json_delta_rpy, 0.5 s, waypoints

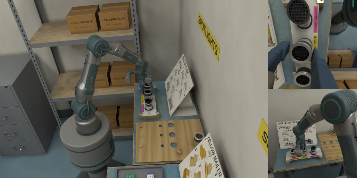R 429 245 94, 0 -1 -100, -94 35 0, 67. Base. Camera 389 -1159 1183, -2 80 -60, 99 -5 -10

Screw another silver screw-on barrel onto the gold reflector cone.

{"arm": {"position": {"x": 6.8, "y": -33.7, "z": -0.3}, "rotation": {"roll": 0.6, "pitch": 0.1, "yaw": 64.0}}}
